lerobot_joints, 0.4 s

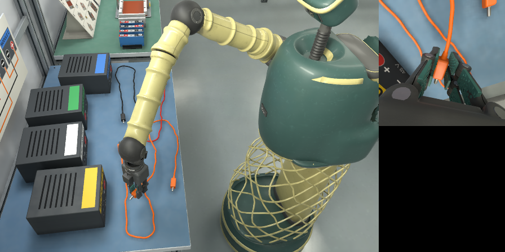R joints 124 -9 42 82 -37 -53 14, 747 212 941, 0 1 -100, -69 73 0, 20. Torso joints 630. Camera 712 899 1978, -15 -68 -72, -98 19 2
{"j1.pos": 123.6, "j2.pos": -9.2, "j3.pos": 41.6, "j4.pos": 82.1, "j5.pos": -37.4, "j6.pos": -52.8, "j7.pos": 13.7, "grip.pos": 18, "t1.pos": 629.8}

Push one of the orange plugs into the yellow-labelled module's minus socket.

{"j1.pos": 122.8, "j2.pos": -13.5, "j3.pos": 38.6, "j4.pos": 75.9, "j5.pos": -31.6, "j6.pos": -53.9, "j7.pos": 26.5, "grip.pos": 0, "t1.pos": 629.8}
